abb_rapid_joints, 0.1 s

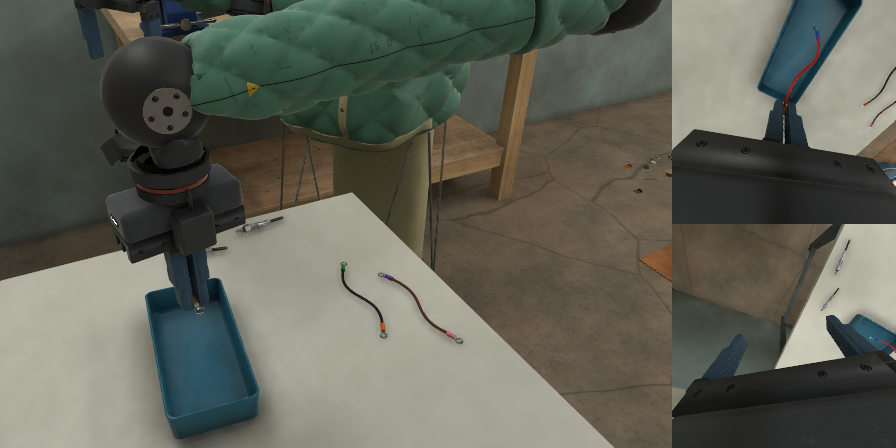R joints 110 37 -85 113 -69 98 -101, 639 -58 269, 0 0 -100, 0 100 0, 110. L joints 116 38 -117 81 111 -84 102, 909 284 162, 0 1 -100, -91 42 0, 5. Torso joints 487. Camera 1248 642 553, -73 -41 -55, -50 87 0
T_ROB_R: MoveAbsJ [110.2,36.5,-85.5,113.2,-68.8,98.5,-101.2], vmax, fine, tool0;
T_ROB_R: g_MoveTo 110.0;
T_ROB_L: MoveAbsJ [116.2,38.3,-116.8,80.8,111.1,-83.8,101.9], vmax, fine, tool0;
T_ROB_L: g_MoveTo 4.8;
Set_torso [487.0];

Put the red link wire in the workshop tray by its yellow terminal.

T_ROB_L: MoveAbsJ [115.1,38.7,-116.6,81.4,110.4,-82.5,102.2], vmax, fine, tool0;
T_ROB_L: g_MoveTo 0.0;
